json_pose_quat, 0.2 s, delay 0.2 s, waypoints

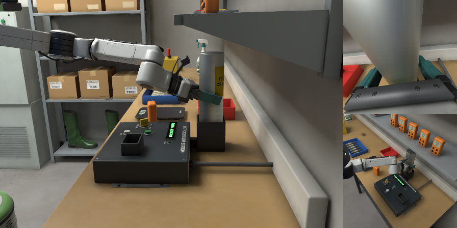R 796 685 179, 56 76 -34, 81 -59 0, 94. Camera 1489 -92 434, -73 62 -29, 65 76 -3
{"arm": {"position": [0.796, 0.685, 0.179], "rotation": [0.259, -0.730, -0.369, -0.514], "gripper": 0.094}}

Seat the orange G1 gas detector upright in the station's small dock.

{"arm": {"position": [0.762, 0.641, 0.187], "rotation": [0.259, -0.729, -0.370, -0.515]}}
